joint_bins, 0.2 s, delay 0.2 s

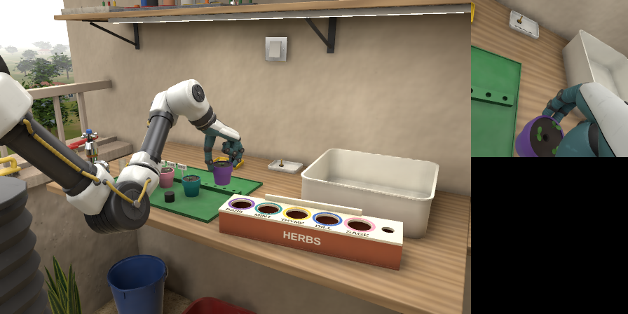R joints 25 23 103 1 -97 35, 511 -408 141, 1 0 -100, 79 -62 0, 52, tips 15 12 124, 24 78 125, 7 79 125, -10 42 56, -22 41 51. Torso joints 402. Base. Camera -394 -735 479, 90 29 -31, 30 -95 -1

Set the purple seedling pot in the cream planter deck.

110 153 137 144 128 158 99 128 128 128 128 128 128 128 128 128 128 128 128 128 128 128 128 128 128 128
